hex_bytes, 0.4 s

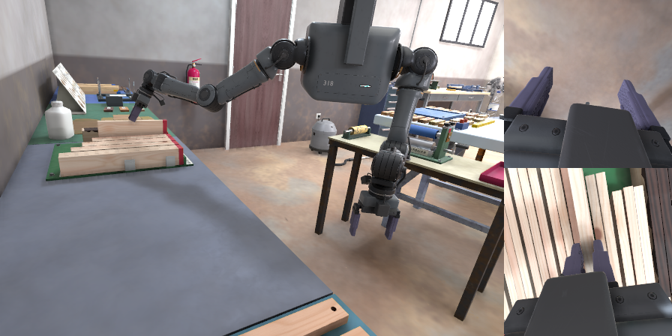R -546 322 1408, -43 88 -22, -46 -1 89, 17. L 386 463 756, 0 100 0, -100 0 7, 94. Base. Camera 489, 3 35 93, 100 -7 0

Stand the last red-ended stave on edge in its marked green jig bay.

6998159D17FD83A7FEFEA800800800800800800000800800800
